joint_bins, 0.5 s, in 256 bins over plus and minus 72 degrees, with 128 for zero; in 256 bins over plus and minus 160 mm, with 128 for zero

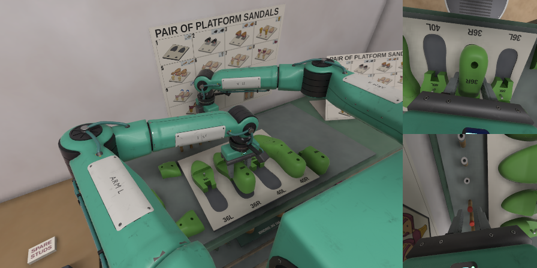R joints 91 10 -96 60 -86 85 -43, 724 -26 94, 0 0 -100, -100 -6 0, 32. L joints 93 18 -99 112 -91 81 89, 461 -10 78, 0 0 -100, 7 100 0, 48. Torso joints 591. Base. Camera 84 257 614, 73 -28 -62, -42 -90 -8

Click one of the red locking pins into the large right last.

127 128 127 127 127 127 128 74 127 127 127 127 126 127 128 89 128 128 128 128
